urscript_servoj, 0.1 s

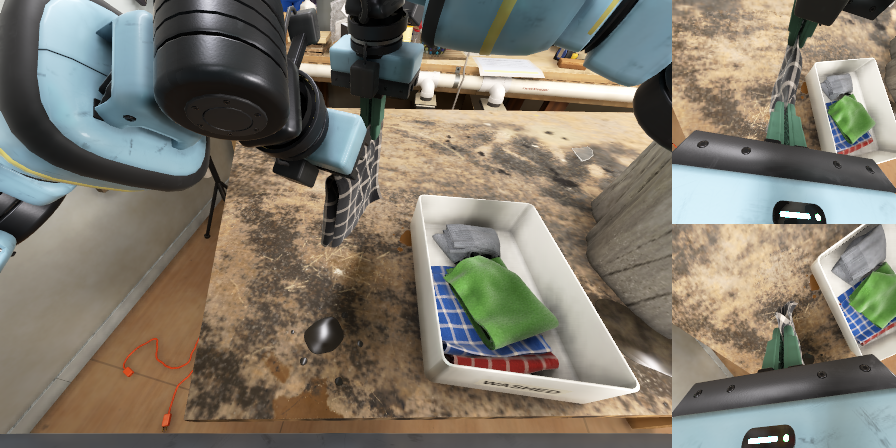R joints 137 11 -94 68 -79 98 -96, 582 -59 282, 14 -7 -99, -46 -89 -1, 3. L joints 116 21 -66 120 64 -95 64, 476 -2 283, 59 -31 -75, -47 -88 0, 3. Torso joints 423. Base. Head 0 47. Camera 185 0 481, 68 0 -73, 0 -100 0
servoj([2.3949, 0.1891, -1.6336, 1.1841, -1.3792, 1.7026, -1.6765]) # right
rq_move(248) # right
servoj([2.0211, 0.3743, -1.1484, 2.0884, 1.1121, -1.6506, 1.1163]) # left
rq_move(249) # left
set_torso([0.423])
set_base([0.000, 0.000, 0.0000])
set_head([-0.0005, 0.8208])

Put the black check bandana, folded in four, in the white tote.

servoj([2.4100, 0.2543, -1.6376, 1.2425, -1.3642, 1.7291, -1.5711]) # right
rq_move(254) # right
servoj([2.0141, 0.3597, -1.1301, 2.0512, 1.1447, -1.5913, 1.0008]) # left
rq_move(253) # left
set_head([-0.0005, 0.8233])
